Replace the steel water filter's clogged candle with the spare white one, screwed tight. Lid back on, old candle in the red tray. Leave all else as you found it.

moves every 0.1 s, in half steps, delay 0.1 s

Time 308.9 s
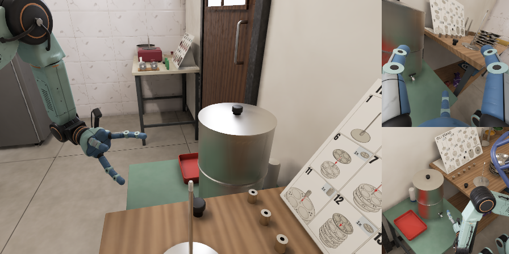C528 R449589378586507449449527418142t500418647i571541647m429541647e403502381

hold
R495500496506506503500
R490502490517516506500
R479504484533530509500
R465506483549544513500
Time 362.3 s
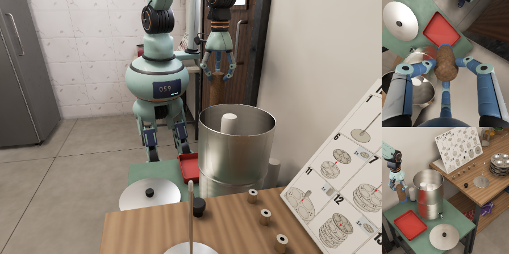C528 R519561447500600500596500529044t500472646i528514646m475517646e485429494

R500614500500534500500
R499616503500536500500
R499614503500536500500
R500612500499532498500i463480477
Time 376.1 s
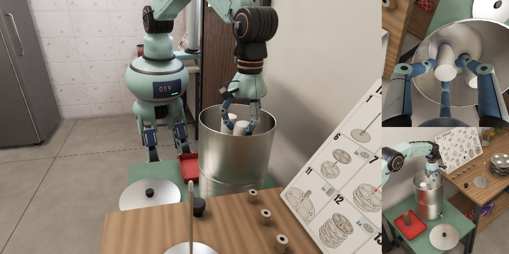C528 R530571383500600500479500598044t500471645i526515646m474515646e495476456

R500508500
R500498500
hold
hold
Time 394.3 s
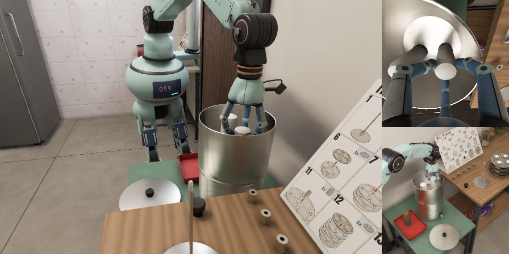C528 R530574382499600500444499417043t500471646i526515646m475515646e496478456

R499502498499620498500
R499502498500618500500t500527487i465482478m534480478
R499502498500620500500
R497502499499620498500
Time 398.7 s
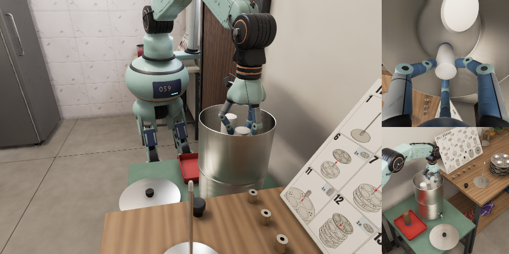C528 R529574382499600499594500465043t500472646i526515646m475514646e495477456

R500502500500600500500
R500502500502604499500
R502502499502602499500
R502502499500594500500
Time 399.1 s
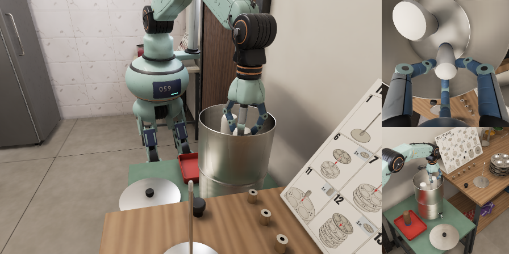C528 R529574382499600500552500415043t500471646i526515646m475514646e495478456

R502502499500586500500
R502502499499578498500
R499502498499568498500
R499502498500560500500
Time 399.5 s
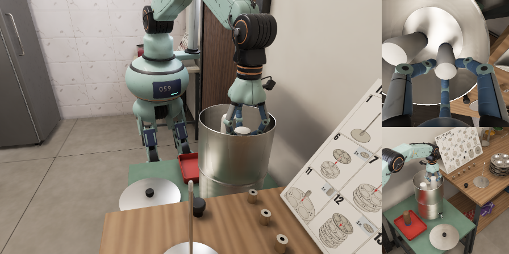C528 R530574383499600499490499401043t500471646i526515646m475514645e495477456

R501502497500552500500
R501502497500546500500
R499502498499542498500
R499502498499542498500
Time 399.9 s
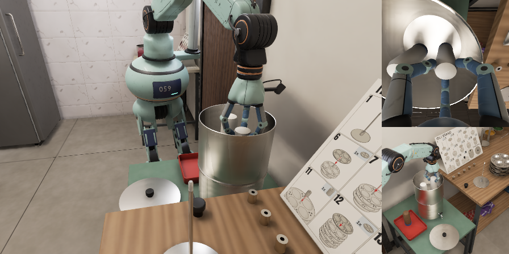C528 R530574383499600499456499410043t500471646i526515646m475514645e496477456

R499502498500542500500
R501502497500540500500
R501502497500542500500
R499502498499542498500
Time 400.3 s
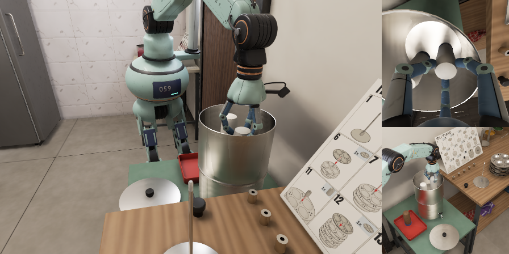C528 R530574383499600500433499425043t500471646i527514646m476515645e496478456

R499502498499540498500
R501502497500542500500t500528487i464482478m533479479
R501502497500540500500
R500502496500530500500i462484478m531478479
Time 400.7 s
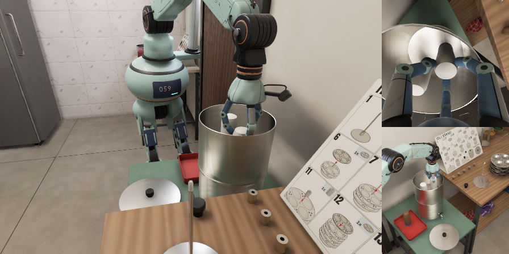C528 R530574383499600500414499448043t500471646i528513646m477516645e496477456

R500502496500522500500
R500500500500500500500i461486478m529476479
R500502500500492500500
R501502497i460487477m528475479
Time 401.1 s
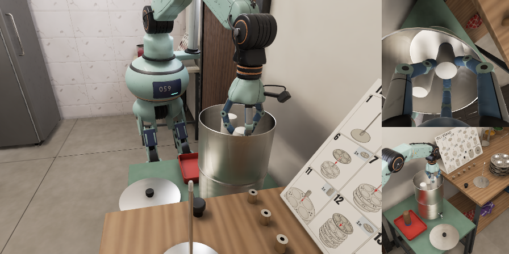C528 R530574383499600500412499452042t500472646i529512646m478517645e496477456

hold
hold
R500502500500510500500i460488477m529474479
R500502500500520500500
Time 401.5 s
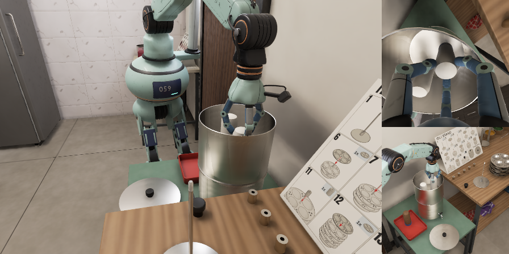C528 R530574383499600500411499454042t500472646i529512646m478517645e496477456

R499502498500526500500
R501502497500526500500i458491477m527472479
R501502497500522500500i457493477m525470479
R500500500500494500500
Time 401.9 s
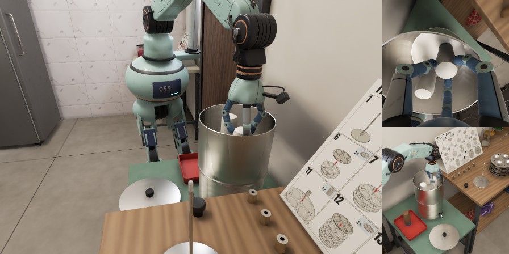C528 R530574383500600500406500467042t500472645i530509646m481520645e495477456

Ri456495477m524467478
hold
Rt501527487i456494476m525467477
hold
Rt501518493i468496487m518476487
R500502500t500504499i492499498m505494498
Rt500499500i501501500m499501500
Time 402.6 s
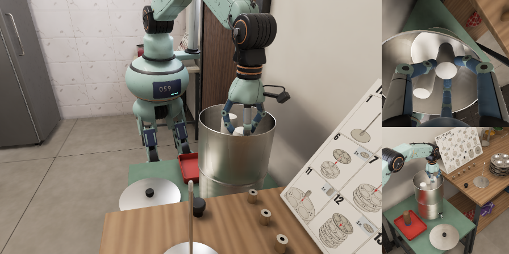C528 R530574383500600500408500460043t500472646i530511646m478518646e495477456

Rt500497500i503502500m497501500
Ri501502500
hold
R500494500
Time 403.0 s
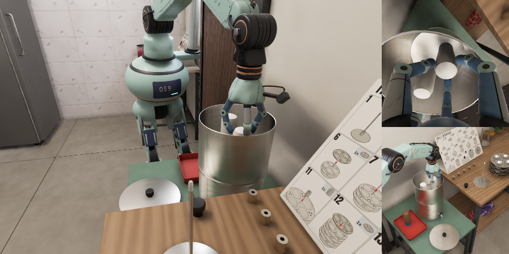C528 R530574383500600500408500462049t500469646i532512646m476520646e495477456

R500474500
R497450499
R493424500t500499500i498502500m497499500
R481410499t500499501i497504501m497496501
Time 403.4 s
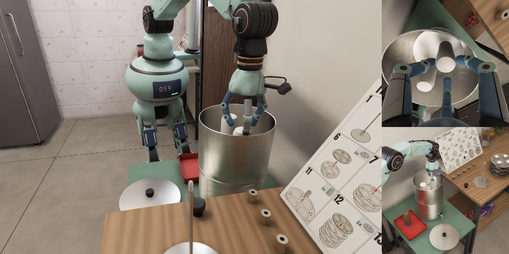C528 R529561383500600500408500462049t500468646i531514646m474519646e494472458

R455430498500498500500t500504499i491500498m504493499
R426456499502494499500t500500501i497502500m499498500
R402480502503494501500t500508498i489495497m509494497
R387494508501492502500t500499501i501501501m497501501
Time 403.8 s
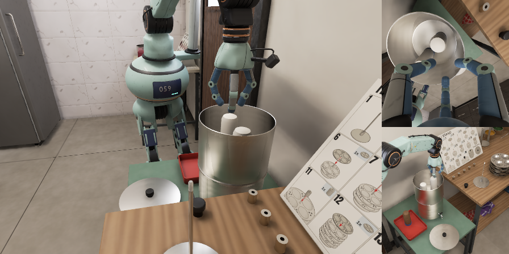C528 R514552383500600500409500459043t500470646i525515646m476514645e486461460

R382500515500492500500
R386500522500492500500
R387502529500492500500m498501501
R395508533500492500500
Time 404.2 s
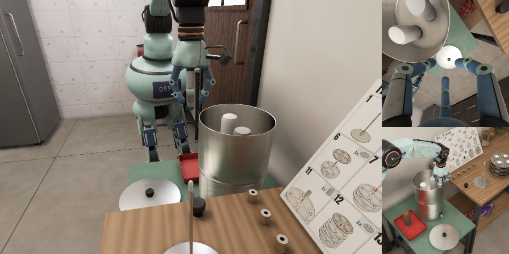C528 R486553388501600500412501453046t500470647i527515646m473515647e474450464

R405518536498488501500
R420530537498486501500
R431542536496484500500
R440552532495480499500
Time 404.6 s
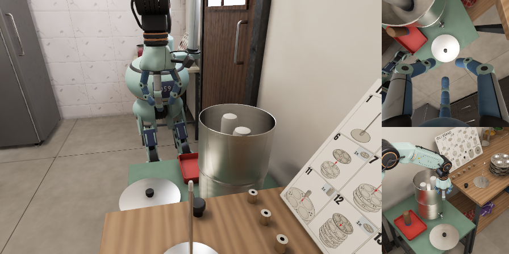C528 R471559395501600498417500444046t500469647i527516646m473515647e466445468

R450564529493476500500
R459574526492474498500
R470586520492470498500
R478596513489468497500
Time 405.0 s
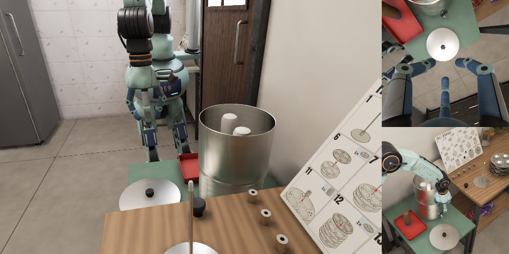C528 R461578401505600492432498426046t500469647i527516646m473515647e461448465

R484606509488466495500
R489606504488466495500
R492600502489468497500
R493590500489470497500
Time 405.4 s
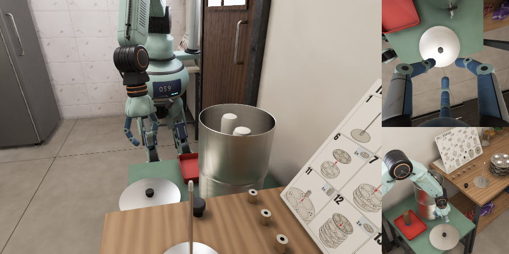C528 R459600402511598487452493413046t500469647i527516646m473515647e458461455

R496582500489472497500
R496576500491474496500
R496568500492478498500
R496556500492482498500
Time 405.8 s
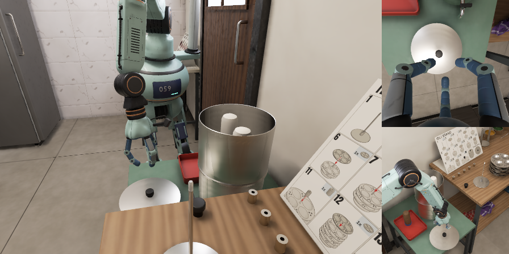C528 R458615402516597483467489406046t500469647i527516646m473515647e455474449

R497538499495486499500
R499524498497492499500
R499510498
hold
